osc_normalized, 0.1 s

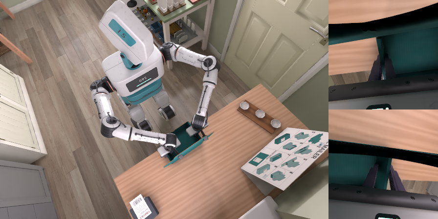R 535 -98 822, 1 -15 -99, 1 -99 15, 32. L 525 124 812, 0 0 -100, 1 -100 0, 10. Base. Camera 742 -133 1954, -39 14 -91, 53 84 -9

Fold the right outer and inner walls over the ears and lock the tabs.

[0.000, -0.008, 0.006, 0.020, -0.001, -0.004, 0.66, 0.000, 0.000, 0.000, 0.000, 0.000, 0.000, 0.79, 0.000, 0.000, 0.000]
